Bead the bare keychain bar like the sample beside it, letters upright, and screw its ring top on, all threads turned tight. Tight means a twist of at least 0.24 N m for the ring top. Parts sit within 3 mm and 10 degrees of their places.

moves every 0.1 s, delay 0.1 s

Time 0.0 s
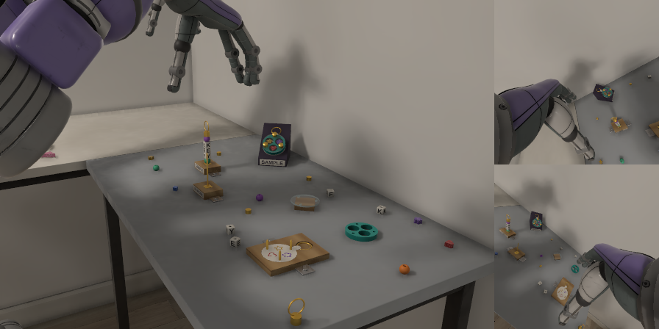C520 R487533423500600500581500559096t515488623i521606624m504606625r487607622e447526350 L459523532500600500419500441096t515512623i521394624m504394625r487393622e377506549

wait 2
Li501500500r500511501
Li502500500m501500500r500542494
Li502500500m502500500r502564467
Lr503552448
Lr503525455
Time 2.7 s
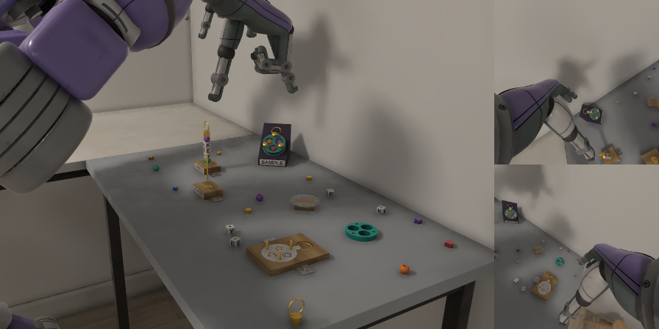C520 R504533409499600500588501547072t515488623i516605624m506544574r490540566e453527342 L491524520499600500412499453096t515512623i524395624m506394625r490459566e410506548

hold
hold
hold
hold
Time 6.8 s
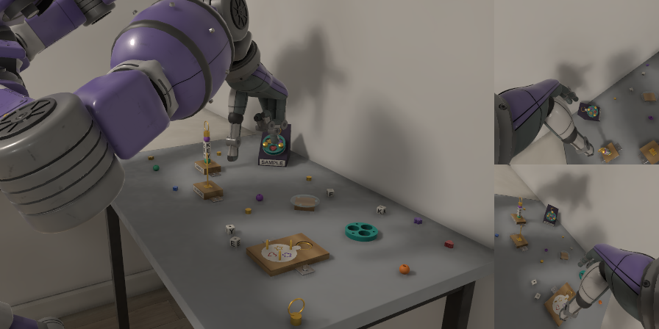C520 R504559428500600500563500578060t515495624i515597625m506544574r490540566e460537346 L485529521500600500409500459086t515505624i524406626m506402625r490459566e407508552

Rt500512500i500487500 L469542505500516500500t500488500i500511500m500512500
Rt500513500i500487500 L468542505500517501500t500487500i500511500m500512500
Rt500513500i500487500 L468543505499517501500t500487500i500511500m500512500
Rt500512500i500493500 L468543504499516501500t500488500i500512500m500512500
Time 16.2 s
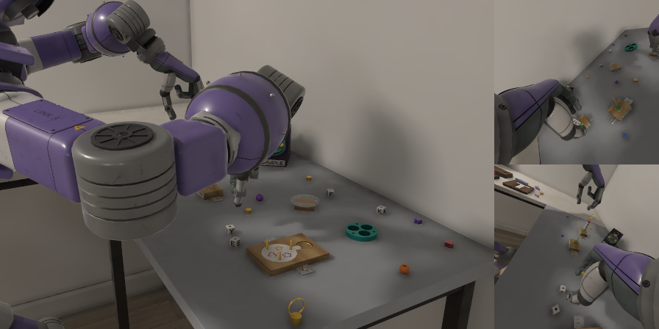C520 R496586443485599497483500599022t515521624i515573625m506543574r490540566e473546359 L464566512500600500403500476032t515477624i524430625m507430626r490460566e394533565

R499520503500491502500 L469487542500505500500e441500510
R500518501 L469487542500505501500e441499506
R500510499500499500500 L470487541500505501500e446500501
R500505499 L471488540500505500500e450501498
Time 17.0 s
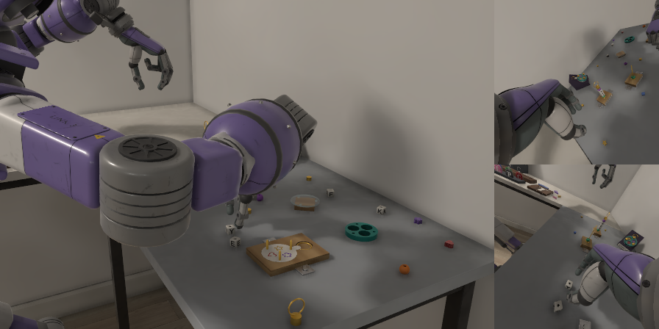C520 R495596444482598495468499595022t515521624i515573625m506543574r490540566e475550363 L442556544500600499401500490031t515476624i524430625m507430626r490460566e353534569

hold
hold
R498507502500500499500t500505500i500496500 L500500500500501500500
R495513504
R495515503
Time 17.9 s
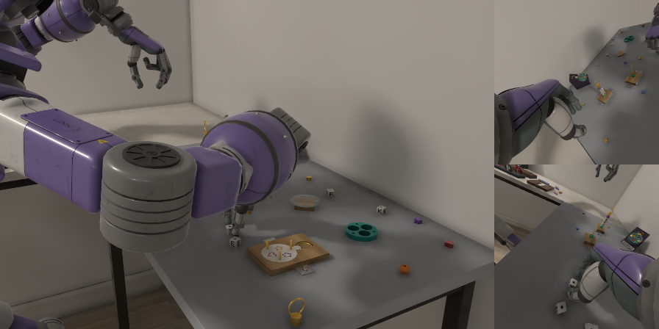C520 R494602445483598494468501595013t515527624i515568625m506543574r490540566e475552364 L441556545500600500400500491031t515476624i524430625m507430626r490460566e352534569

Rt500504500i500496500
Ri500496500
Rt500504500i500496500
Rt500504500i500496500
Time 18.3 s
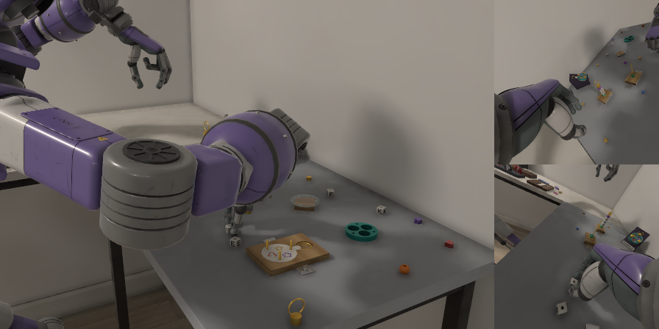C520 R494602445483598494468501595007t515532624i515564625m506543574r490540566e475551363 L441556545500600500400500491031t515476624i524430625m507430626r490460566e352534569

Rt500504500i500495500
R500498500t500504500i501495500
R500489501t500504499i501496499m500500499
R499478503500501500500t501510496i502491496m500500497r500500497
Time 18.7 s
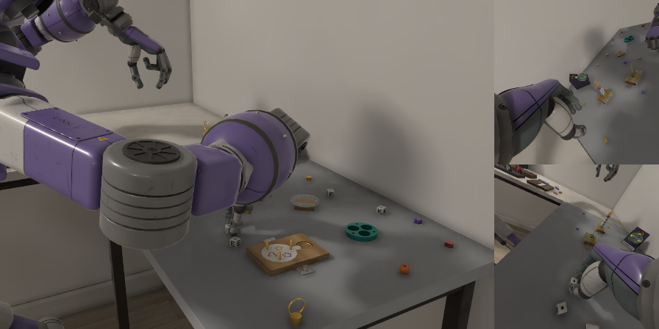C520 R494602445483598494468501595003t515534625i515560626m506543574r490540566e475551363 L441556545500600500400500491031t515476624i524430625m507430626r490460566e352534569

R498474507500506500500t501514495i502487495
R496476511500511500500m500500497r500500497
R495479515501516500500i502487496m500500497r500500497
R494483518501519500500m500500497
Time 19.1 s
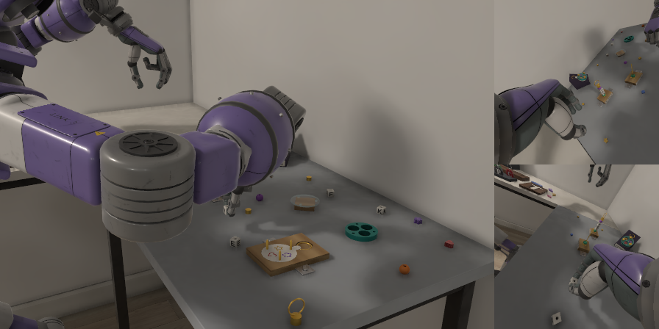C520 R493593448483598495476501597001t515535624i516559625m506544571r490540563e476549363 L441556545500600500400500491031t515476624i524430625m507430626r490460566e352534569

R494487520500520500500m500500497r500500497
R493490521500519500500
R492491522501520500500t502514495i501487495m500500497r500501497
R493491522501520500500
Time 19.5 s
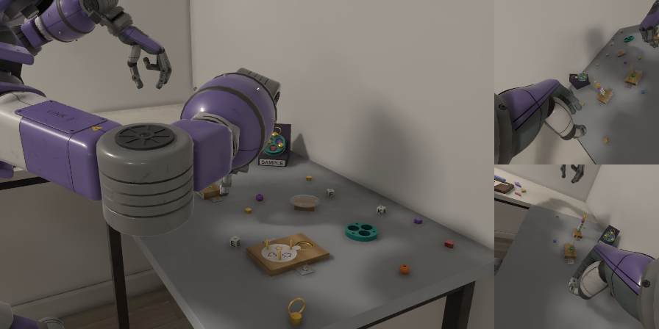C520 R490587456482598500503501600001t515535624i517559625m506544568r490540560e476547363 L441556545500600500400500491031t515476624i524430625m507430626r490460566e352534569

R492491522500520500500e507493510
R492491522500519500500m500500497r500501498
R492491522501519500500
R493492522501520500500
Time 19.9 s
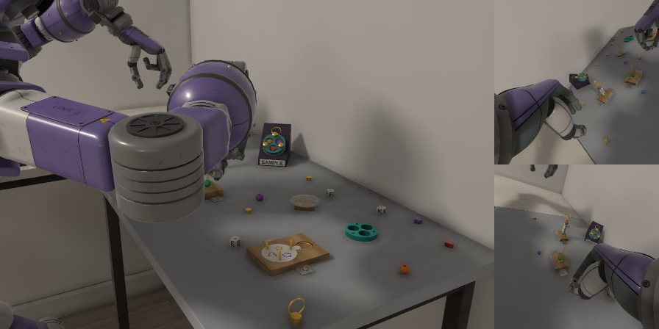C520 R487583466484599505532501595001t515536624i516559625m506544565r490541558e478545367 L441556545500600500400500491031t515476624i524430625m507430626r490460566e352535569

R493492522500520500500t502513496m500501498r500501499
R492491523500520500500
R492491522500520500500
R492491522501520500500
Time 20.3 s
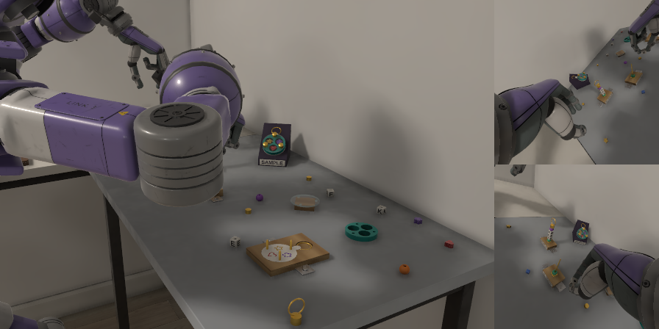C520 R485579475486599510557500582001t515535624i516559625m506545563r490543556e483544376 L441556545500600500400500491031t515476624i524430625m507430626r490460566e352535569

R492491523501520500500
R492493522500519500500
R493498519500516500500
R495501515500512500500e505496526
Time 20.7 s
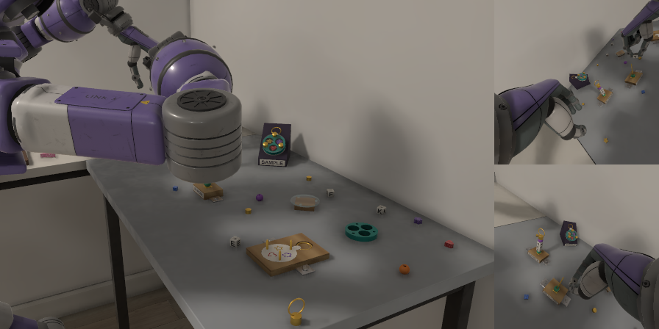C520 R481576485489598514578500563002t515535624i516559625m506545562r490543556e488543390 L441556545500600500400500491031t515476624i524430625m507430626r490460566e352535569

R497502508500507500500
R499501503
hold
hold
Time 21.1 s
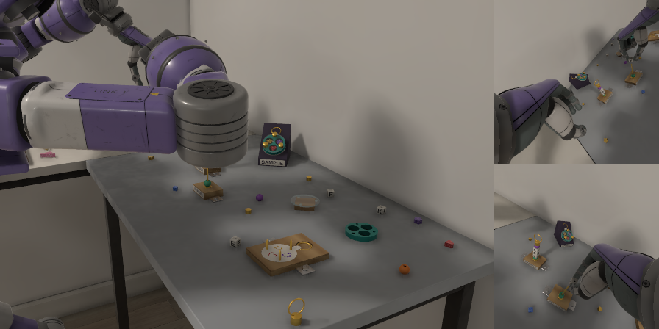C520 R480576489491599515584500554002t515535624i516559625m506545562r490543556e490542398 L441556545500600500400500491031t515476624i524430625m507430626r490460566e352535569

hold
R500503502
R499506503
R499507502500501501500
R500506501
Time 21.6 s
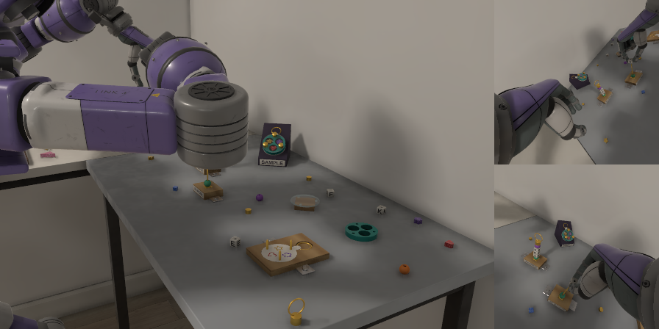C520 R480578489491598515584500554002t515535624i516559625m506545562r490543556e490543398 L441556545500600500400500491031t515476624i524430625m507430626r490460566e352535569

R500505500
R500506500
R500508500
R500511500
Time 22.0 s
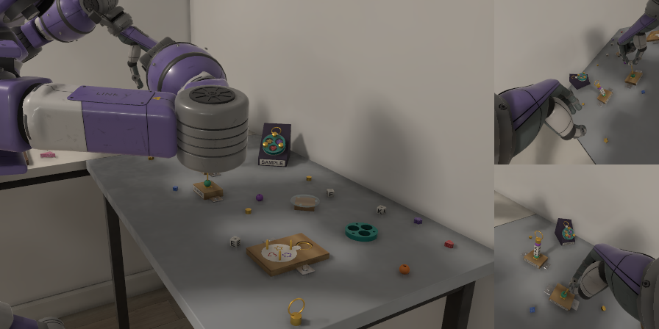C520 R480580490490598515585500553002t515535624i516559625m506545562r490543556e490544399 L441556545500600500400500491031t515476624i524430625m507430626r490460566e352535569

R500517500
R500523500
R500526500
R500526500
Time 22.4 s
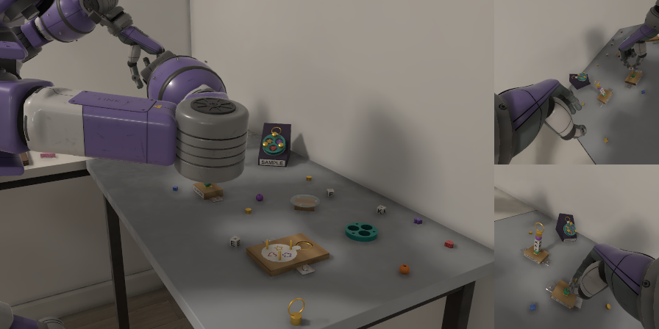C520 R480587490490598515585500553002t515535624i516559625m506545562r490543556e489548398 L441556545500600500400500491031t515476624i524430625m507430626r490460566e352535569

R500517500e499506497
R500508500
R500502500
hold
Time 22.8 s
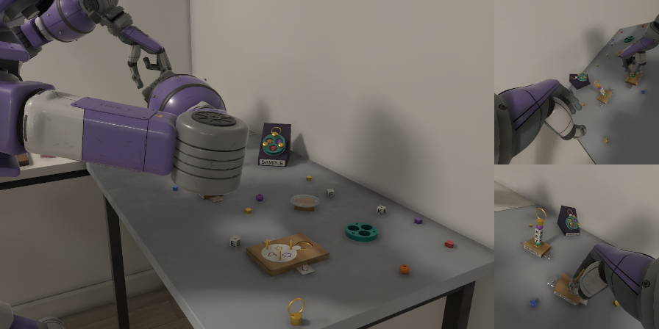C520 R480594490490598515585500553002t515535624i516559625m506545562r490543556e489552397 L441556545500600500400500491031t515476624i524430625m507430626r490460566e352535569

hold
R500500500t502510497i502490497
R500501500t501503499i501497499
R500500500t500499500i500501500
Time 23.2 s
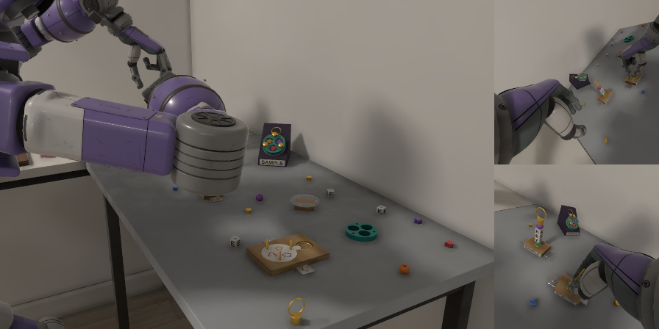C520 R480595490490598515585500553002t516535624i516559625m506545562r490543556e488552397 L441556545500600500400500491031t515476624i524430625m507430626r490460566e352535569

R500496500t500499500
R500486500t499498500i499502500
R500474500t500498500
R501463498500499500500t500494500i500506500m500500502r500499502
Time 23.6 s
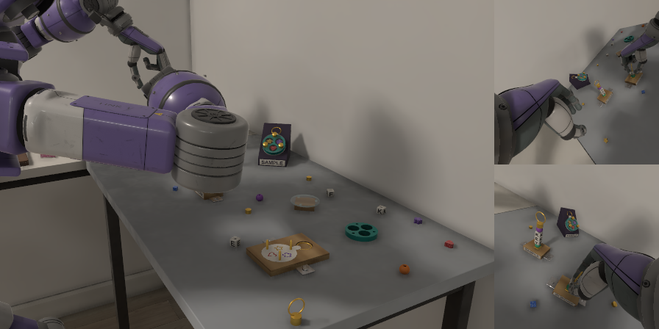C520 R480591490490598515585500553005t515533624i515562625m506545562r490543556e489551398 L441556545500600500400500491031t515476624i524430625m507430626r490460566e352535569

R502457493500498500500t500489500i500511500m500497504r500499505
R506466481500496500500t500490500m500500505r500499505e498480477
R510482469500494500500t500493500m500498508r500499506e493488460
R514496458500492500500m500500506r500499505e486497444
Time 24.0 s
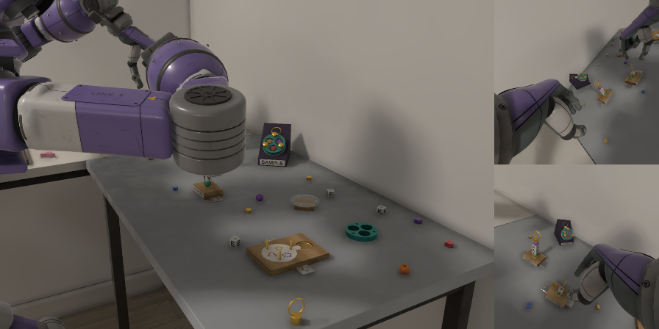C520 R481576485490598515583500556020t515523624i515572625m506544567r490542561e489543394 L441556545500600499400500491031t515476624i524430625m507430626r490460566e352535569

R515506452500491500500m500500506r500499504e478502438
R515511451500491500500
R515512451500491500500r500500501
R515512451499491501500m500500501r500500501
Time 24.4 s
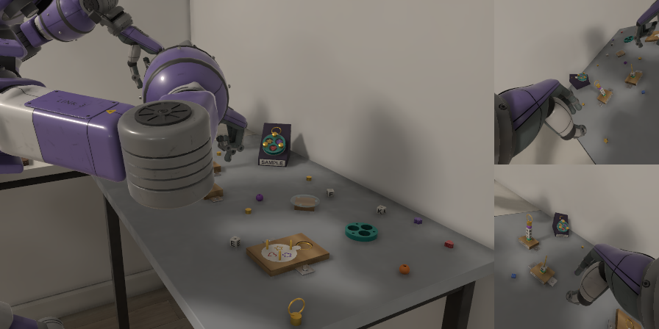C520 R487579464488598514575500566022t515521624i515573625m506543573r490540565e480543369 L441556545500600499400500491031t515476624i524430625m507430626r490460566e351534569

R515511450499490500500
R516512449500490500500
R515514452500491500500
R514521457500491500500
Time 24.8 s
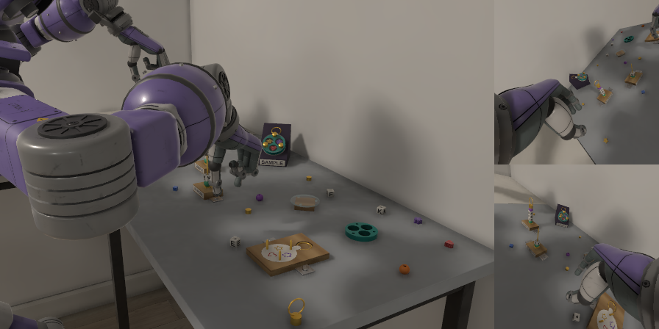C520 R493584443486598512565500576022t515521624i515573625m506543574r490540566e464541349 L441556545500600499400500491031t515476624i524430625m507430626r490460566e351534569

R511528467499492500500
R506527480499495500500
R502522492
R501512498500499500500
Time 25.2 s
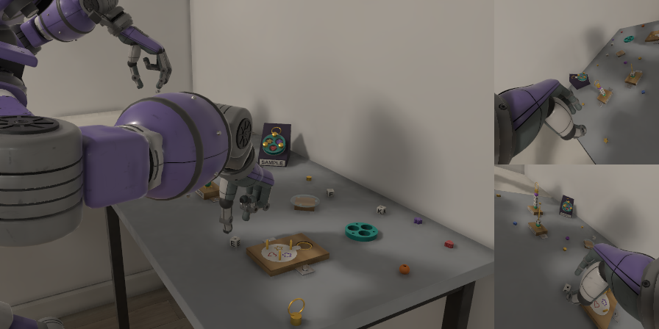C520 R497594431485598510558500582022t515521624i515573625m506543574r490540566e454539342 L441556545500600500400500491031t515476624i524430625m507430626r490460566e351534569

R500505500
hold
hold
R500500500
hold
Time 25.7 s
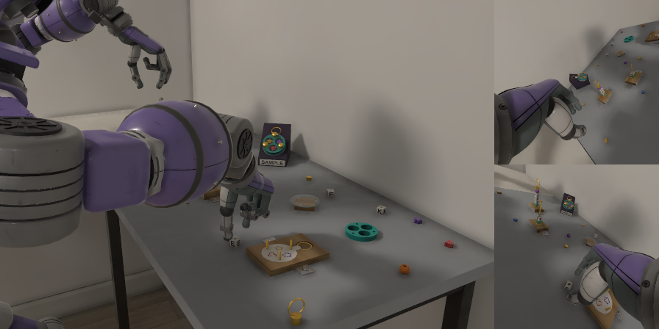C520 R497596431485598510557500582022t515521624i515573625m506543574r490540566e454539342 L441556545500600500400500491031t515476624i524430625m507430626r490460566e352534569

hold
R499507503t500505500i500495500
R499514505
R499516505i500495500
R499513503t500504500i500495500
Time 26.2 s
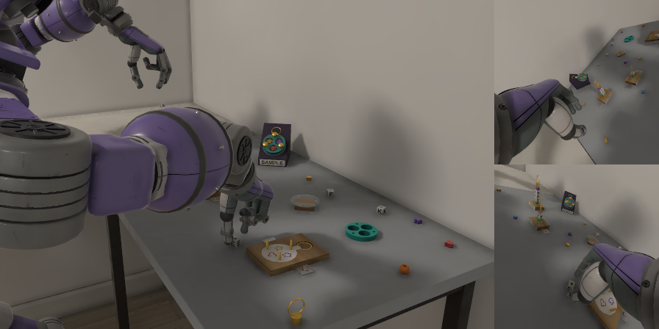C520 R497600432485598510557500582016t515525624i515569625m506543574r490540566e455540343 L441556545500600500400500491031t515476624i524430625m507430626r490460566e352534569

R499508501t500504500i500495500
Ri500495500
Rt500504500i500495500
Rt499504500i500495500
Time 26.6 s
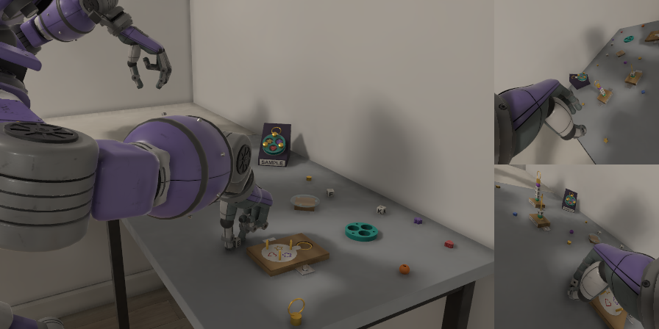C520 R496602433485598510557500582010t515528624i516564626m506543574r490540566e456541343 L441556545500600500400500491031t515476624i524430625m507430626r490460566e352534569

Rt499505500i500494500
Rt500505500i501494500
Rt500506500i501494500
Rt500503499i500498499
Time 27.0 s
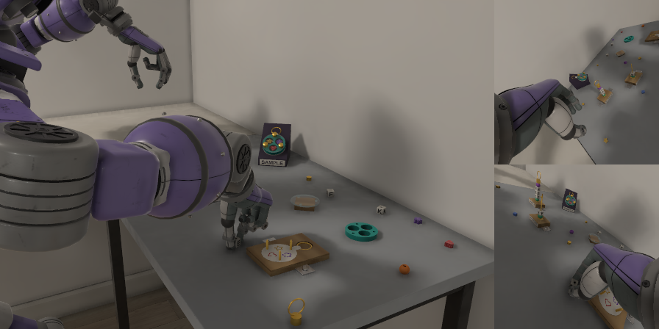C520 R496602433485598510557500582004t515531625i516558626m506543574r490540566e456541343 L441556545500600500400500491031t515476624i524430625m507430626r490460566e352534569

R500499500t501508497i501493497m500500499r500500499
R500489501t501513495i502488495m500500497r500500497
R499477505500501499500t501515495i502485494
R495469517500504499500t501510497i502490496m500500497r500500497
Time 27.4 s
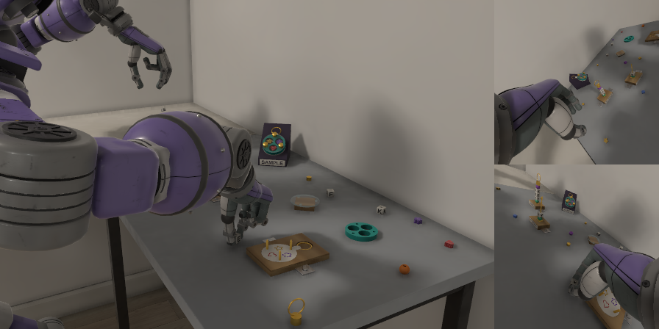C520 R496599433485598510557500582002t515533624i516557625m506543572r490540564e456541343 L441556545500600500400500491031t515476624i524430625m507430626r490460566e352534569

R490466531500506500500t500506499i501493498m500500497r500500497
R487471544500508500500m500500497
R485479549500510500500t501508498i501491498m500500497r500500497e537506535
R484483552500510500500t502511497i502490497m500500497r500501497
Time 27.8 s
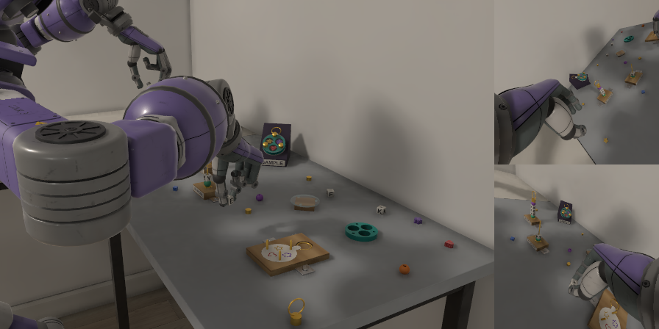C520 R493588445487599511563500577003t515532624i516557625m506544569r490540561e463542348 L441556545500600500400500491031t515476624i524430625m507430626r490460566e352534569

R484483553500510500500t502512497i502489496m500500497
R483483554501510500500t501513496i502487495m500500497r500501498
R484484552501510500500t501515495i502486494m500500497r500501498
R484485551501510500500m500501498e527495563
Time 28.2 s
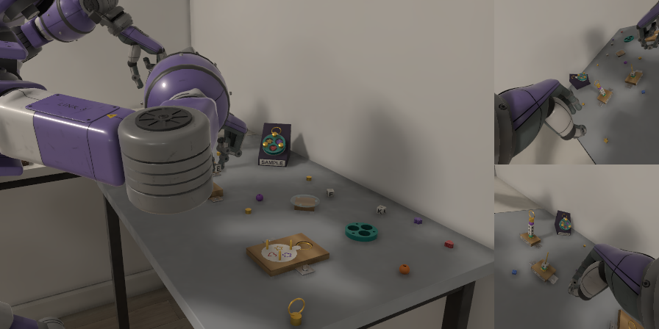C520 R486580470489599513575500566002t515532624i516556626m507544565r490542558e480544369 L441556545500600500400500491031t515476624i524430625m507430626r490460566e352535569

R485488548500509500500t502515495m500501498r500501498
R489494535500507500500r500501499
R493501521500504500500
R497502509t502512497i502488496
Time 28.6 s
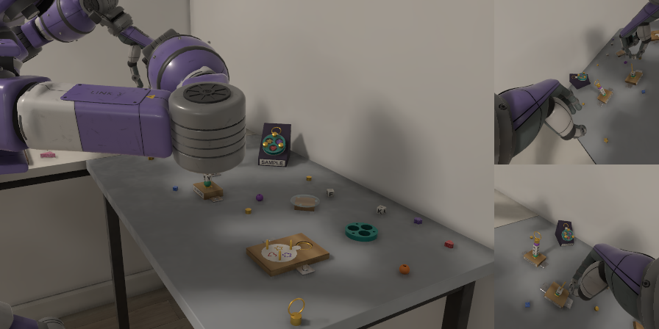C520 R481576487490598514582500557002t515533624i516557625m507545563r490543556e489542394 L441556545500600500400500491031t515476624i524430625m507430626r490460566e352535569

R499501504t501507498i501493498
Rt501506498i501494498m500500501r500500501
hold
hold
Rm500500501r500499501
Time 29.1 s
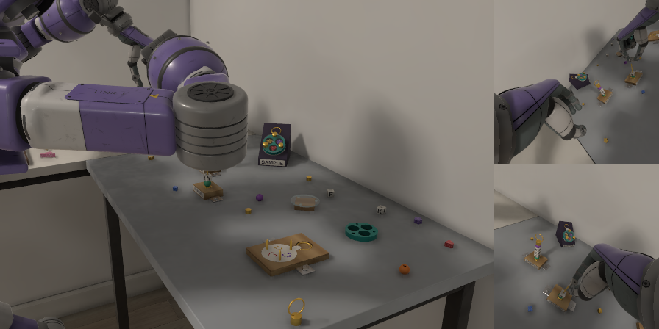C520 R480576489490598514583500556003t515532624i516557625m507545564r490543557e489543397 L441556545500600500400500491031t515476624i524430625m507430626r490460566e352535569

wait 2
R499503502500501500500
R499506504
R500506503500501501500
R500505501
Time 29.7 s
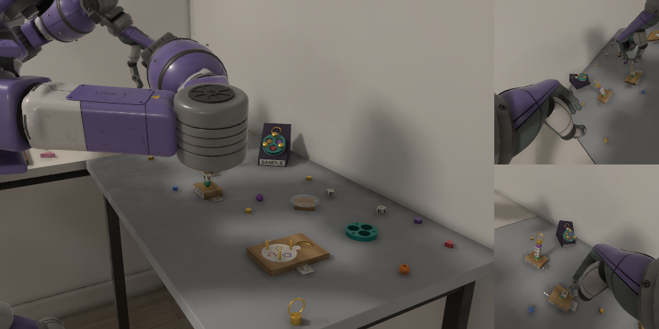C520 R480578490491598514583500556003t515532624i516557625m507545564r490542557e490543398 L441556545500600500400500491031t515476624i524430625m507430626r490460566e352535569

R500506500
R500507500
R500508500
R500510500
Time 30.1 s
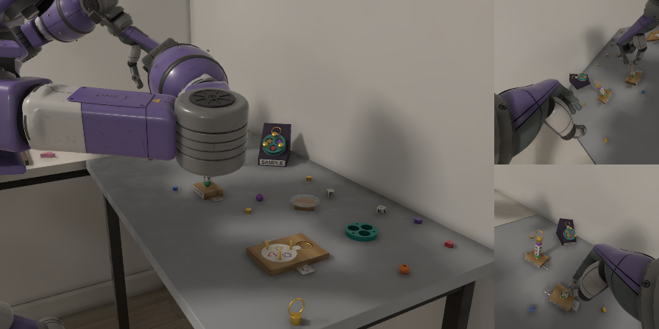C520 R480580490490598515583500555003t515532624i516557625m507545564r490542557e489545398 L441556545500600500400500491031t515476624i524430625m507430626r490460566e352535569

R500513500
R500516500
R500518500e499507498
R500518500e499506498
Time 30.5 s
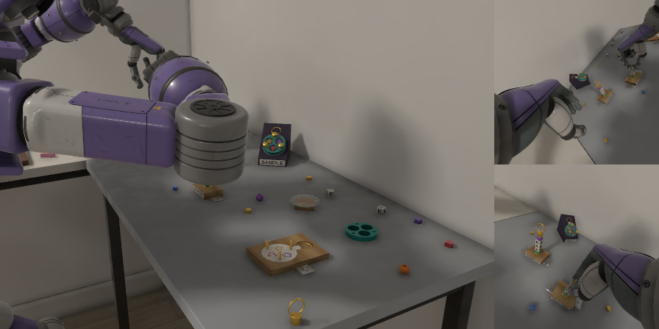C520 R480586490490598515583500555003t515532624i516557625m507545564r490542557e489548398 L441556545500600500400500491031t515476624i524430625m507430626r490460566e352535569

R500512500
R500507500
hold
hold
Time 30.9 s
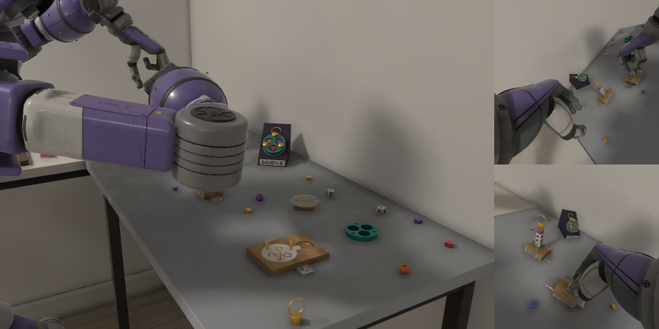C520 R480591490490598515583500555003t515532624i516557625m507545564r490542557e489550397 L441556545500600500400500491031t515476624i524430625m507430626r490460566e352535569

hold
Rt501503499i501497499
Rt500501500i500499500
Rt500499500i500501500
R500496500t500498500i500502500
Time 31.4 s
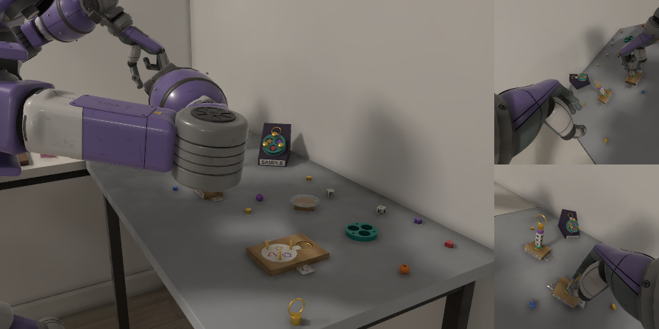C520 R480591490490598515583500555005t515532624i516558626m507545565r490542557e489550397 L441556545500600500400500491031t515476624i524430625m507430626r490460566e352535569

R500485500t500498500i500502500
R500473500500501500500t500497500i499503500
R502461499500504500500t500492500i499510500m500500502r500499503
R507456498500508500500t500490500i499513500m500501504r500499505e502474507
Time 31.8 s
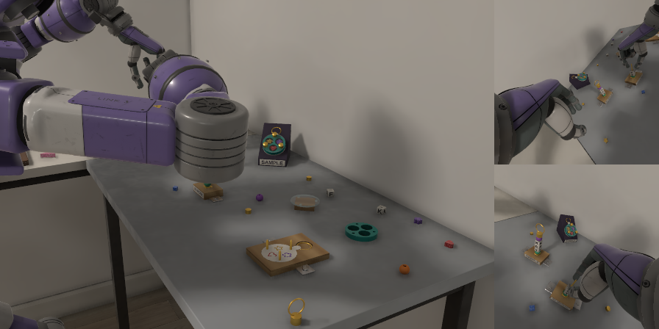C520 R480583490490598515584500554009t515529624i516561626m507545565r490542557e489547398 L441556545500600500400500491031t515476624i524430625m507430626r490460566e352535569

R519465495500512500500t500493500m500499506r500499506
R532479491500516500500m500500504r500499505
R541496488500518500500r500499504
R546504487500519499500m499499504
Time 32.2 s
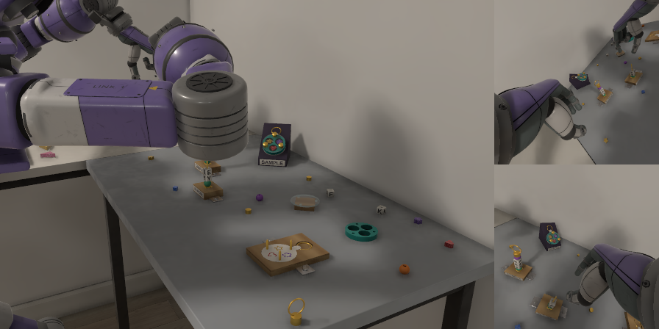C520 R490571487493598517593500537023t515521624i515573626m507544570r490540564e490540398 L441556545500600500400500491031t515476624i524430625m507430626r490460566e352534569

R546510486500518500500
R546511486500519500500
R546510486500519499500m500500501e500501498
R547510487500519499500e500500501
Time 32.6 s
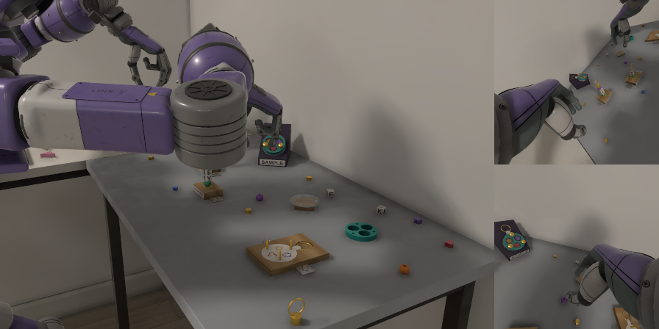C520 R509575481497598518599501511023t515520624i515573626m506543574r490540566e489542395 L441556545500600500400500491031t515476624i524430625m507430626r490460566e352534569

R547509487500519499500e500501502
R546510487500519500500
R546511486500519500500
R546510487500519499500
